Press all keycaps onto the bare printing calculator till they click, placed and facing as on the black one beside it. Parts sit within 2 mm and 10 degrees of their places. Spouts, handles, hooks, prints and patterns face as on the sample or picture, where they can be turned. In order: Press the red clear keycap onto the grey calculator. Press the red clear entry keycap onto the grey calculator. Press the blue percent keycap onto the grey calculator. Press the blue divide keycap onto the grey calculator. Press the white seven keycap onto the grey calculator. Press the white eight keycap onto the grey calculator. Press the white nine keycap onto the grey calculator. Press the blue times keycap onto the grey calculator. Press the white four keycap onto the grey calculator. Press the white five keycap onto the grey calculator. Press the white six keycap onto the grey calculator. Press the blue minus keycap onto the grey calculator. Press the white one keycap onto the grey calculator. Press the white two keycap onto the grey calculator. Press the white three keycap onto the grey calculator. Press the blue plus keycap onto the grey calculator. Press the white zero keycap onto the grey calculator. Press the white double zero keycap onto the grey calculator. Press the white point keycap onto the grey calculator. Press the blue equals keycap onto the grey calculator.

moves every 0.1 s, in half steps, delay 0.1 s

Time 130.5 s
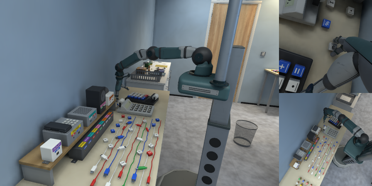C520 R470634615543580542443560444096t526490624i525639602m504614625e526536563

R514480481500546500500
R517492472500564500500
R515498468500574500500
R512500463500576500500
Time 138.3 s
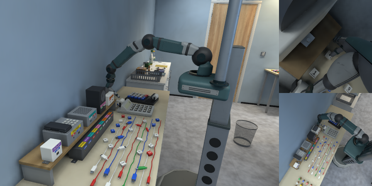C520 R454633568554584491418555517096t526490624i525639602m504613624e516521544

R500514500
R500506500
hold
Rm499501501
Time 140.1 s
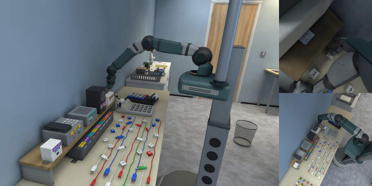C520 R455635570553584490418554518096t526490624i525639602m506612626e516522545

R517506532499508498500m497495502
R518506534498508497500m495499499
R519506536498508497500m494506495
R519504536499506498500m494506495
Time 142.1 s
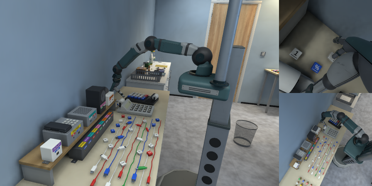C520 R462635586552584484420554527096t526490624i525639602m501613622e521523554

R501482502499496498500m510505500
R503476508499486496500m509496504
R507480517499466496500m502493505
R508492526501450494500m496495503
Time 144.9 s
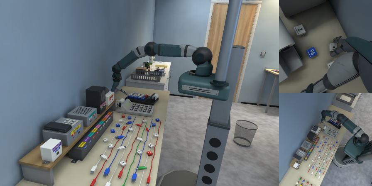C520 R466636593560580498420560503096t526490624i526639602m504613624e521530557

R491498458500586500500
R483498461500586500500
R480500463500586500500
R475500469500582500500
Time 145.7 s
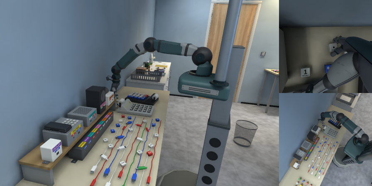C520 R458636578530580448460560569096t526490624i526639602m504613624e520525553

hold
R500500500
hold
R501500502500496500500
R506498506500484500500
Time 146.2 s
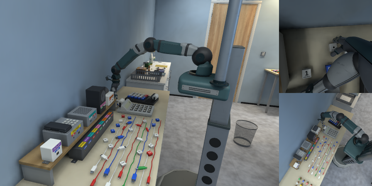C520 R457636578530580448461560569096t526490624i526639602m504613624e520525553

R512486507500478500500
R517456503500486500500
R531424499
R562396495
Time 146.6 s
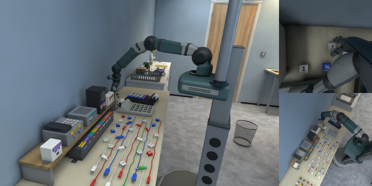C520 R461630579535580451453560565096t526490624i526639602m504613624e522515553

R594388493
R616404490
R624436487499502498500
R625468489499504498500
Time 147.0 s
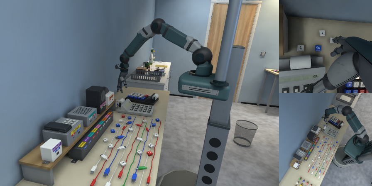C520 R481609577534580451453559565096t526490624i526639602m504613624e536487551

R623490490499504498500
R622500488499504498500
R623500486499506498500
R621500487499508498500
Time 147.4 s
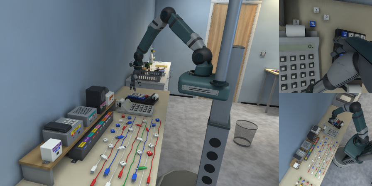C520 R507607575533580450455559567096t526490624i526639602m504613624e548475551

R618500486499510498500
R612500488499512498500
R593500488499512498500
R562500492499508498500
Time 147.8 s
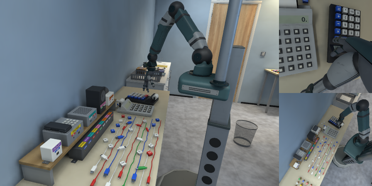C520 R532607572529580448461560570096t526490624i526639602m504613624e559468551

R531500496
R511500498
R502500499500500500500
hold
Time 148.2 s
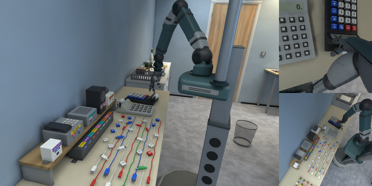C520 R538607571528580447463560571096t526490624i526639602m504613624e561467551

hold
B500500501
B501500508
B504500518
B506500530
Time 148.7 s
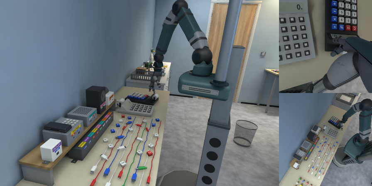C520 R537607570528580447462560570096t526490624i526639602m504613624e560467551

B508500539
B509500549
R499500498 B511501557
B512501565
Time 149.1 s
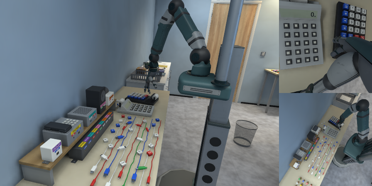C520 R526607562535580451454560565096t526490624i526639602m504613624e550467545

B514501570
B515501574
B515501578
B515501581
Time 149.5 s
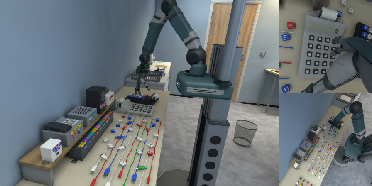C520 R510607545544580459441560554096t526490624i526639602m504613624e537467533

B516501581
B516501580
B515501578
B514501574
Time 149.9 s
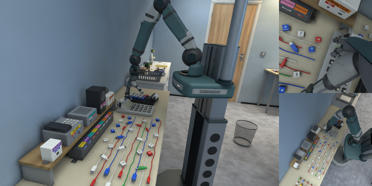C520 R497607523553580471430560538096t526490624i526639602m504613624e526467518

B514501569
B512501562
B511501554
B509501545
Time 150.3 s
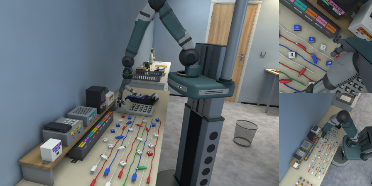C520 R490607502558580482424560523096t526490624i526639602m504613624e520467504

B507501536
B505500526
R499500502 B503500515
B500500506
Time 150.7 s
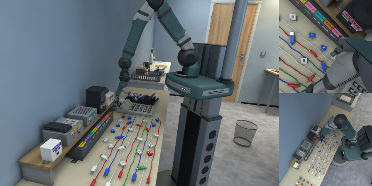C520 R489607492559580488422560516096t526490624i526639602m504613624e519467498

R499500502 B492500505
B481500511
B469500520
B458499528
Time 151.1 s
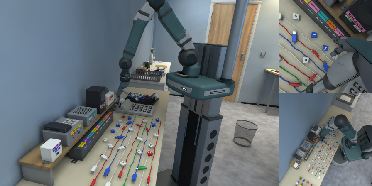C520 R493607492559580489421560514096t526490624i526639602m504613624e525467499

B449499534
B441498537
R502498501 B437498539
B434498541
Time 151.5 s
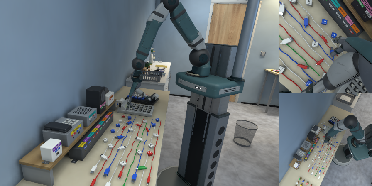C520 R515607494560580496420560506096t526490624i526639602m504613624e547467505

B433498541
B435498540
B440498538
B446498534
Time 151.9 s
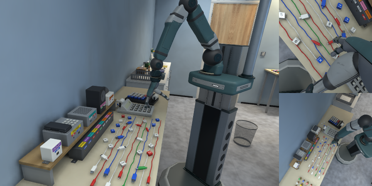C520 R542607500560580502420560497096t526490624i526639602m504613624e572467514

B454498529
B464499521
B475499514
R496502499 B488500507
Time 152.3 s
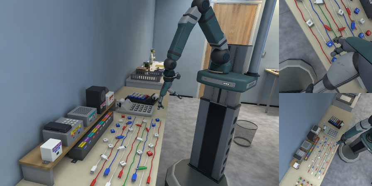C520 R559606506559580507421560490096t526490624i526639602m504613624e585467521

hold
hold
hold
hold
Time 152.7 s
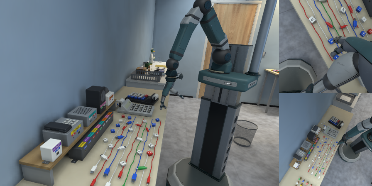C520 R559607506560580508421560489096t526490624i526639602m504613624e586467521

hold
hold
R499502502500502500500
R498510509500512500500
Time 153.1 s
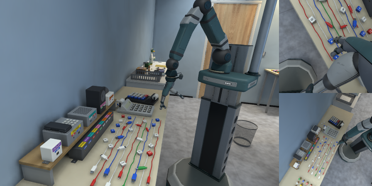C520 R559607506560580508421560490096t526490624i526639602m504613624e586468522

R494522518500526500500
R484550535500552500500
R474576548500572500500
R478588543500564500500
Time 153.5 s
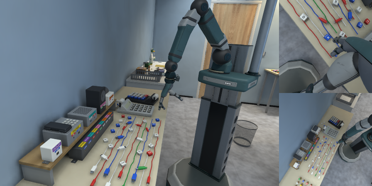C520 R557614511560580491421560512096t526490624i526639602m504613624e577474525

R484586528500542500500
R493564512500520500500
R499536504
R500514500
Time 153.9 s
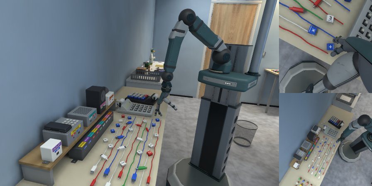C520 R554630516556579476428561533096t526490624i526639602m504613624e567485526

hold
hold
hold
R500508503
R498516503500502500500
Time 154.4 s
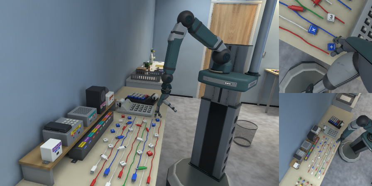C520 R554631516555580476427560533096t526490624i526639602m504613624e566486526

R498522503
R497524500
R498516496499508502500
R496506492499518502500
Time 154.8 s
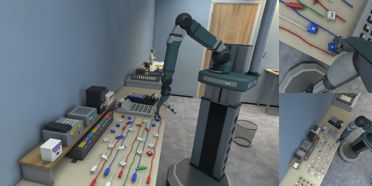C520 R553636516555580475428561534096t526490624i526639602m504613624e563490526

R490500483500540500500
R482500474500564500500
R474500471500578500500
R467500473500582500500
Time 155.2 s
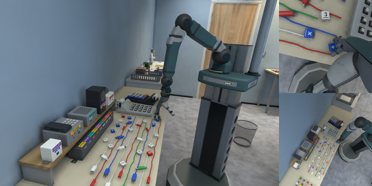C520 R550636511542580457444560557096t526490624i526639602m504613624e564490523

R464500478500584500500
R459500485500588500500
R457500491500590500500
R457500498500588500500m500500501
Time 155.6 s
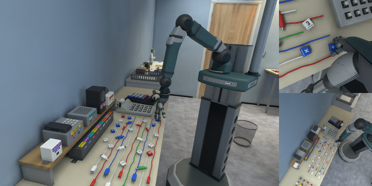C520 R541636506509580441489560579096t526490624i527639602m504613624e564491520

R456500505500586500500
R460500510500580500500
R473500510500558500500
R485500506499534502500
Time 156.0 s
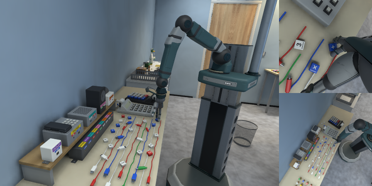C520 R531636508474580446536560572096t526490624i526639602m504613625e563492520

R495500504499516502500
hold
R500500500500500500500
hold
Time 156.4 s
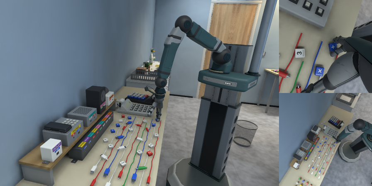C520 R529636508468580449543560567096t526490624i527639602m504613625e563493520

R500498500500498500500
R505496496500486500500
R508490493500478500500
R501468486
R488450476500504500500
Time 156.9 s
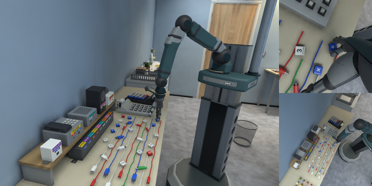C520 R530634507473580446536560571096t526490624i526639602m504613625e565490520

R468462456500524500500
R452486437500538500500
R452500437501540498500
R461502451500534500500
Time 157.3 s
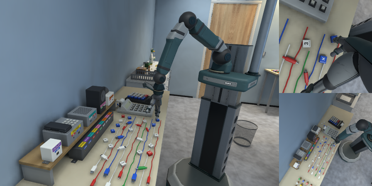C520 R523628497463580453549560563096t526490624i526639602m504613625e567490514

R479510475499520502500
R492520491
R498516499
hold
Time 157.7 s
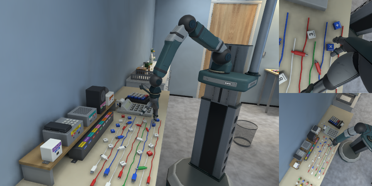C520 R518631492457580457556560556096t526490624i526639602m504613625e565494511

R502500501500500500500
hold
hold
R500508500
